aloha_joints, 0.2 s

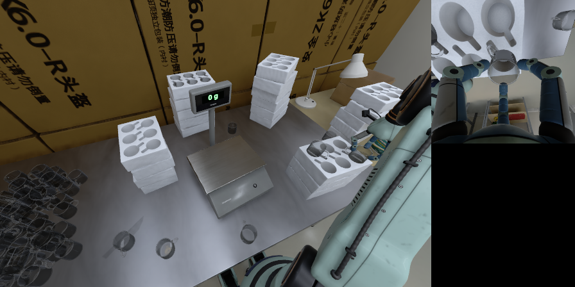R joints 68 31 81 9 66 59, 206 -519 1026, 0 1 -100, -65 -76 0, 54, tips 0 -35 146, 31 19 146, -29 18 146. Torso joints 257. Base. Head -22 47. Camera 47 180 1505, 63 -26 -73, -38 -93 0
[1.190, 0.539, 1.407, 0.154, 1.151, 1.027, 0.38, 0.000, -0.035, 0.146, 0.031, 0.019, 0.146, -0.029, 0.018, 0.146, 0.257, 0.000, 0.000, 0.000, -0.387, 0.820]

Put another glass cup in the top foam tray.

[1.191, 0.538, 1.406, 0.154, 1.152, 1.028, 0.42, 0.000, -0.038, 0.146, 0.034, 0.020, 0.146, -0.032, 0.020, 0.146, 0.257, 0.000, 0.000, 0.000, -0.386, 0.820]
